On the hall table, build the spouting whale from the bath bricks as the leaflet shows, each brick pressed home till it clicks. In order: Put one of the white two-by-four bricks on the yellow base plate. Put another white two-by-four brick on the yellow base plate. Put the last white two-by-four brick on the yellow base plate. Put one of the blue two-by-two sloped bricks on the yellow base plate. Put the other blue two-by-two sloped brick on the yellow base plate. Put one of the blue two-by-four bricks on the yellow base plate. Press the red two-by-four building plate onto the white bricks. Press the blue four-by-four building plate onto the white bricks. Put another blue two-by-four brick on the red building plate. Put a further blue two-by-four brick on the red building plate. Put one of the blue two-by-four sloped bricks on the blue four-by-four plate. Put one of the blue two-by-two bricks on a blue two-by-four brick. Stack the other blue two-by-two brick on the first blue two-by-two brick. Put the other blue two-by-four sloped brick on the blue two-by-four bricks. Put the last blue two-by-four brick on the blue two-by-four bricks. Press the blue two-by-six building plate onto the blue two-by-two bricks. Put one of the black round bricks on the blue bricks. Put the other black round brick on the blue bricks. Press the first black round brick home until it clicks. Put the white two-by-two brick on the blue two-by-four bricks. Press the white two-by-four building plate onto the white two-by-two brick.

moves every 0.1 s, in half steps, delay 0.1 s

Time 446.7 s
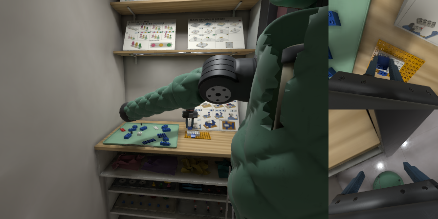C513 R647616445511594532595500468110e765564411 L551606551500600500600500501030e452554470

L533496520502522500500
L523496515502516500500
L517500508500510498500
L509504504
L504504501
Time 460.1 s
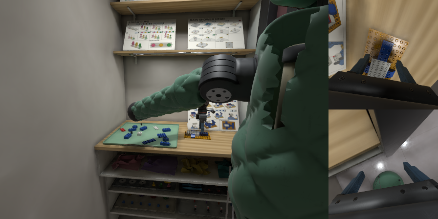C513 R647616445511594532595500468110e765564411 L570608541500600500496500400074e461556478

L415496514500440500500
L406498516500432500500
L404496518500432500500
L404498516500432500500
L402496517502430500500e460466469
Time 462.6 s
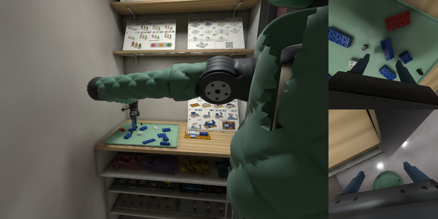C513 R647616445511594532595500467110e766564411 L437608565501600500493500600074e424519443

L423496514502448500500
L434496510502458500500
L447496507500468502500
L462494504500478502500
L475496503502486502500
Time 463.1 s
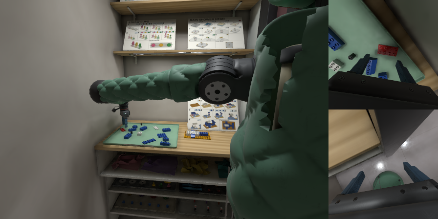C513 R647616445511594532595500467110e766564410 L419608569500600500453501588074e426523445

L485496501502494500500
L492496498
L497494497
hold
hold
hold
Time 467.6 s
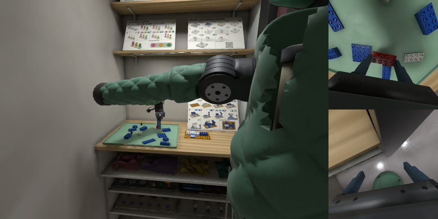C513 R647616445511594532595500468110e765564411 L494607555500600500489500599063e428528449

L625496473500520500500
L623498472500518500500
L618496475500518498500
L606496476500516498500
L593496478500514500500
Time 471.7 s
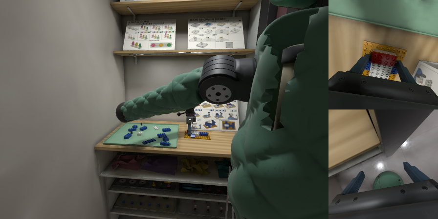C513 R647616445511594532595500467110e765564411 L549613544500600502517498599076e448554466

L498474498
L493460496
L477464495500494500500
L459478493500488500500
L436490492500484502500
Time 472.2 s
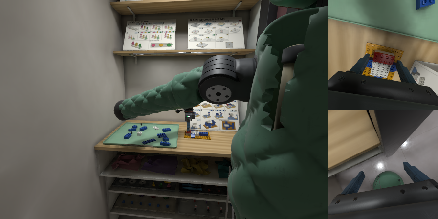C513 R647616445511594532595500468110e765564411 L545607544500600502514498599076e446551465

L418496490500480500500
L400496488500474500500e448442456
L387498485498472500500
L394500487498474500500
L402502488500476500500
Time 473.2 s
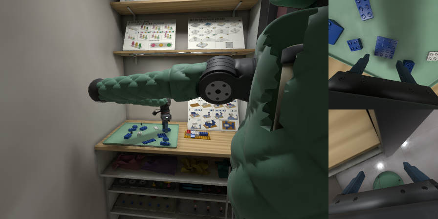C513 R647616445511594532595500467110e765564411 L501608539501600500478500598076e425522443

L491498496
hold
hold
hold
L498520498500500500504
L497542497
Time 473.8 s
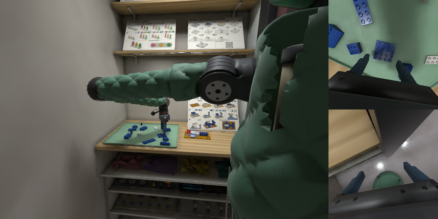C513 R647616445511594532595500468110e765564411 L499608539500600500477500597076e424520442

L498542498
L500528498
L501512496
hold
hold
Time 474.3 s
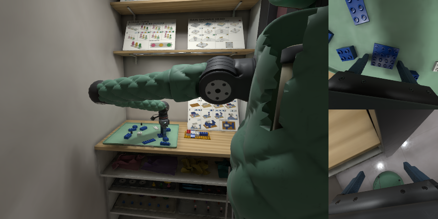C513 R647616445511594532595500468110e765564411 L499618539500600499477501597080e425524443

hold
L500496498502500500472
hold
hold
hold
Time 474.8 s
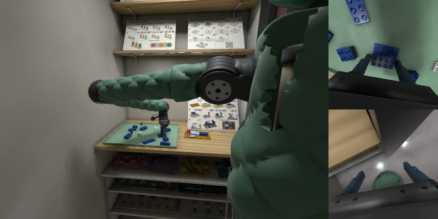C513 R647616445511594532595500467110e765564411 L499617539500600500477500597063e425523443

L502490498
L504466499
L509442498
L525446497500504500500
L544466497498508500500
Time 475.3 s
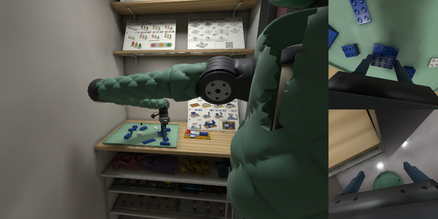C513 R647616445511594532595500467110e765564411 L500611539500600501477499597063e424521443

L567482501500514500500
L585486503500516500500
L604490503500518500500e546576553
L616490503500522500500
L622492503500524500500
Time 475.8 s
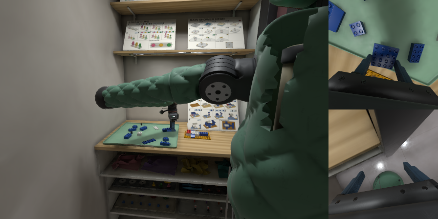C513 R647616445511594532595500467110e765564411 L519606540500600500490500599063e431533451

L619496500500522500500
L609496500502520500500
L598496501502518500500
L582496502500514500500
L566498500500510500500
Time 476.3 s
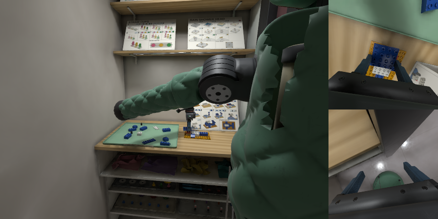C513 R647616445511594532595500468110e765564411 L550605542500600500510500599063e448552466

L549498499500508498500e540520531
L535498498e530514523
L521500497
L511504496
L505502497
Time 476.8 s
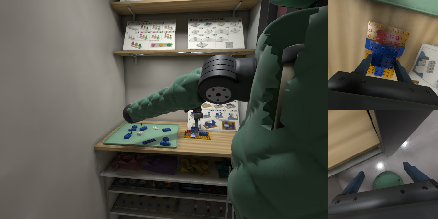C513 R647616445511594532595500468110e765564411 L562606542500600500516500599063e456557473

hold
L500498498
hold
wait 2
L500512498
L498524498502500500500
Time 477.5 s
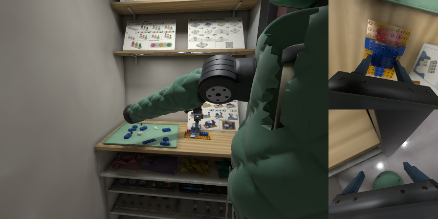C513 R647616445511594532595500467110e765564411 L562607542500600500516500599063e456558473

L497520497
L496504499
L498498500
L500498500
L501498496
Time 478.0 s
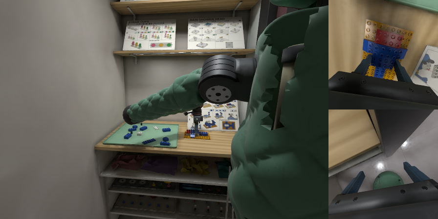C513 R647616445511594532595500467110e765564411 L561611542500600501516499599063e456559472

L501498494
L500498498
L502500502
L502504500
L501508496
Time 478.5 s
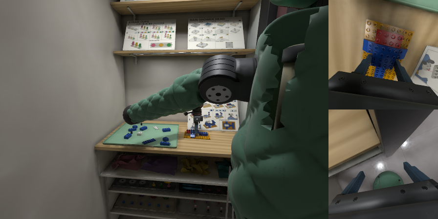C513 R647616445511594532595500467110e765564411 L561611542500600500516500599063e456559472

L501506496
L501502496
L501500496
hold
hold
L501496496500500500500
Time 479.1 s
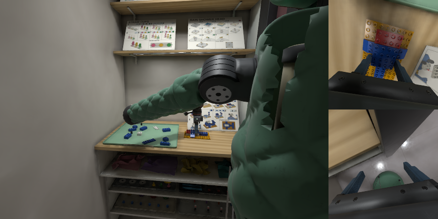C513 R647616445511594532595500468110e765564411 L561611543500600501516499599063e456559472

hold
hold
hold
L500496498500500500510
L500496498500500500509
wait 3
L498488498
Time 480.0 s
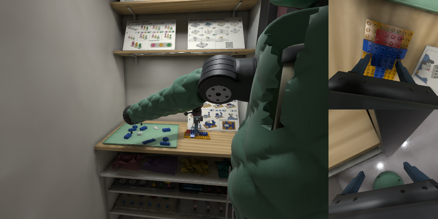C513 R647616445511594532595500468110e765564411 L561611542500600501516499599072e456559472

L497476497
L497478497
hold
L500496498
hold
L500496498500500500466
L496496499
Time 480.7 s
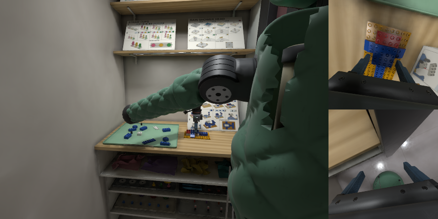C513 R647616445511594532595500468110e765564411 L560608542500600501516499599072e455558472

L490498500
L492498500
hold
L500504498
L501514496
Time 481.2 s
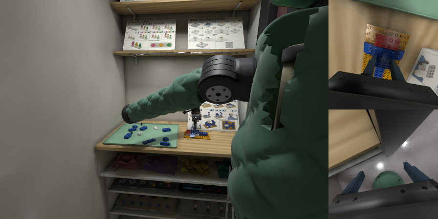C513 R647616445511594532595500467110e765564411 L559608543500600501516499599038e455557471

L501518496
L501524496
L501530496498502502500
L501534496
L501538496
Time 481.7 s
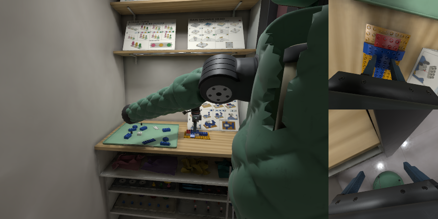C513 R647616445511594532595500468110e765564411 L559609543500600501516499599038e455558471

L501540496500500500500
L501540496
hold
L501522496
L501502496
L501496496
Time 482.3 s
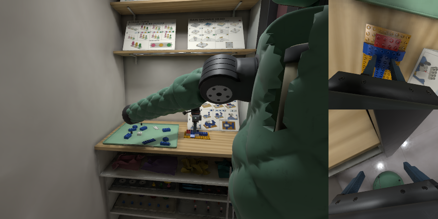C513 R647616445511594532595500467110e765564411 L559610543500600500516500599038e455558471

L501494496
hold
hold
hold
hold
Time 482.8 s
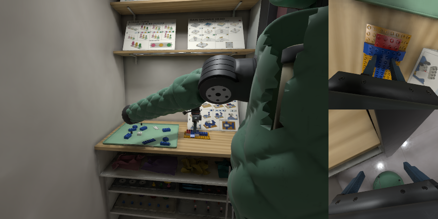C513 R647616445511594532595500467110e765564411 L559610543500600500516500599038e455558471

hold
L500500498
hold
hold
hold
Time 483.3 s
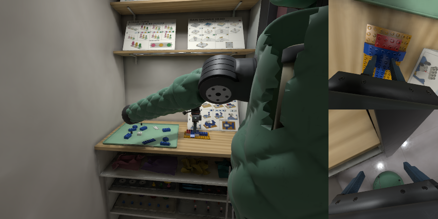C513 R647616445511594532595500468110e765564411 L559610543500600500516500599038e455558471

L498484500500500500540
L494476501500502500540
L480478506500512500540
L464486513500522500530
L446490521500534500500
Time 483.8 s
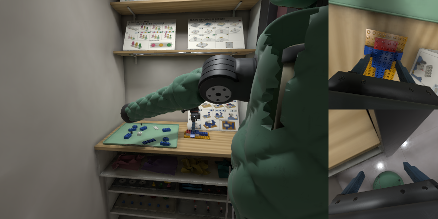C513 R647616445511594532595500468110e765564411 L556607544500600500522500597078e453556471

L428494527500544500500
L413496532500554500500e467462482
L401496537500560500500e467458482
L401496537500562500500
L401500537500564500500
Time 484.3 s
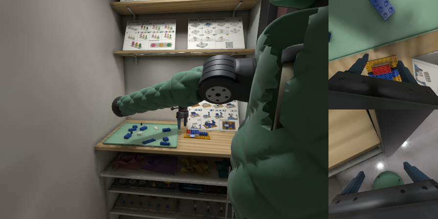C513 R647616445511594532595500467110e765564411 L533606553500600500565500576080e444545465

L408502535502558500500
L417502531502550500500
L428502527500540500500
L444502520500530500500
L460502514502520502500
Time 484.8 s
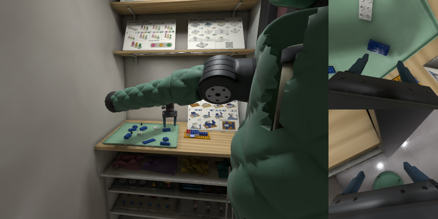C513 R647616445511594532595500467110e765564411 L510608562501600499592500539080e437538459

L471500510502514502500
L485498505
L494496501
hold
L498496498
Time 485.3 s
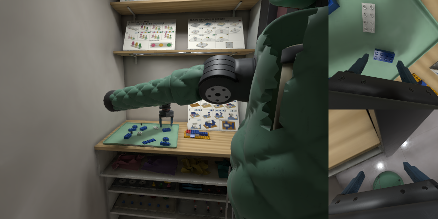C513 R647616445511594532595500468110e765564411 L505608564500600500595500531080e436537458

hold
hold
L502520498
L504538499
L504538499
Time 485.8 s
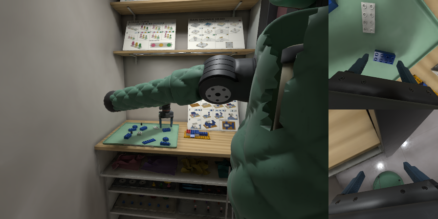C513 R647616445511594532595500468110e765564411 L504611564500600500595500531080e436537458

L502522498
L501508496
hold
hold
hold
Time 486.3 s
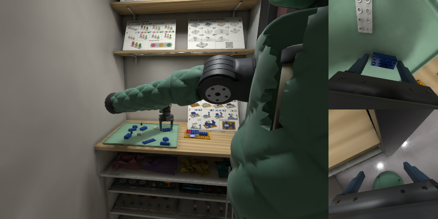C513 R647616445511594532595500468110e765564411 L505616564500600500595500531080e437540459

L500496498500500500472
hold
hold
L500496498
hold
hold
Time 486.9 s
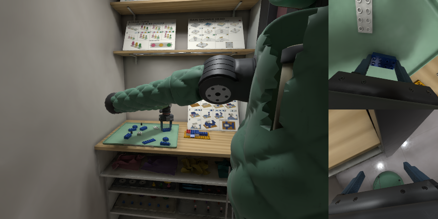C513 R647616445511594532595500467110e765564411 L505616564500600500595500531062e437540459

L501490496
L503466497
L509442496
L525444489500506500500e507490514
L541464482500512500500e513502517
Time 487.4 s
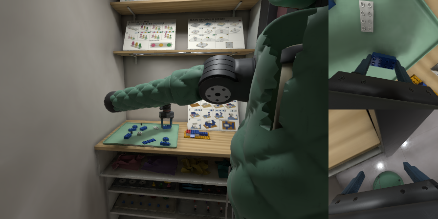C513 R647616445511594532595500467110e765564411 L506609564500600500595500530062e437538458

L563478475500520500500
L581488469500526500500
L596490464500532500500
L605490460500534500500
L603492459500532500500
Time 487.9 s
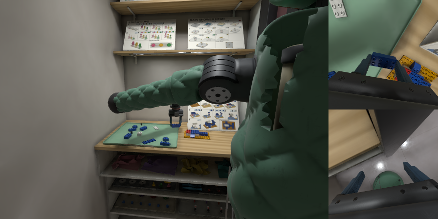C513 R647616445511594532595500467110e765564411 L526605557500600500600500508062e440540462

L594496464498528500500
L576498470498522500500
L561496477500516500500e533520528
L547496482500512498500
L534496485500508498500
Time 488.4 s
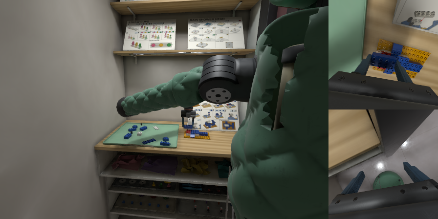C513 R647616445511594532595500468110e765564411 L548604550500600500599500486062e448547470

L521502488500504500500
L512504494
L505502497
hold
hold
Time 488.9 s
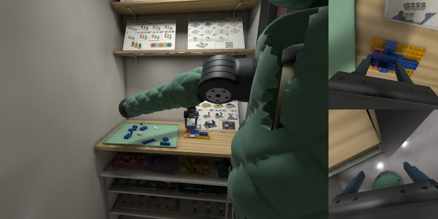C513 R647616445511594532595500468110e765564411 L552606548500600500599500483062e451549472

hold
hold
L500498498
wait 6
L500504500
L500510502
L502510498
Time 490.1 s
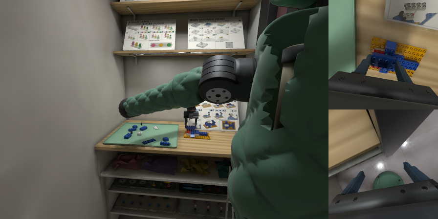C513 R647616445511594532595500468110e765564411 L552606548500600500599500483062e451549472

L505506497
L501502496
L497498495
L498496498
L504496501
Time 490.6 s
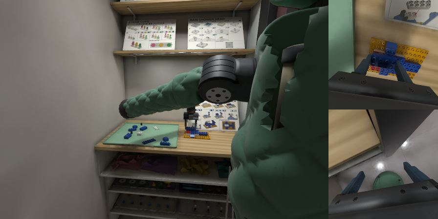C513 R647616445511594532595500468110e765564411 L551609548500600500599500483062e451550471

L504496499
L502500492
L500510492
L499522494
L499526494
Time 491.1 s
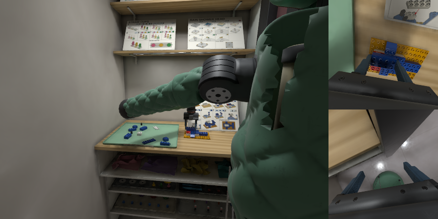C513 R647616445511594532595500467110e765564411 L552609548500600500599500483062e451550471

L501524494
L501510496
L500500498
L500498500
hold
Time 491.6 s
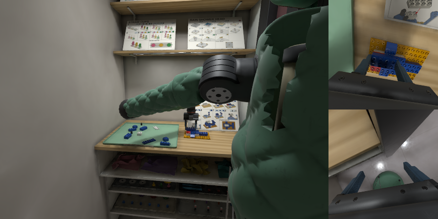C513 R647616445511594532595500468110e765564411 L552610548500600500599500483062e451551471

hold
hold
L501496496498500502518
hold
hold
hold
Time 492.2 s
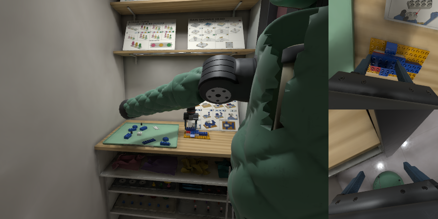C513 R647616445511594532595500467110e765564411 L552610549500600499599500483075e451551471

L501492496
L498470498
L492450500
L474454505502492500500
L455472510500484500500
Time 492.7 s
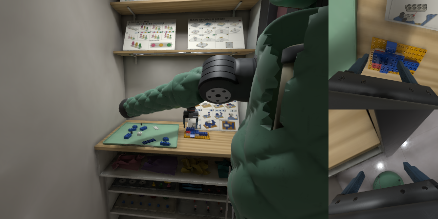C513 R647616445511594532595500468110e765564411 L551604549500600499599500483080e451549472

L433488516500474500500
L413496522500466500500
L393498527500460500500
L378500532500454500500e462464467
L376504532502452500500
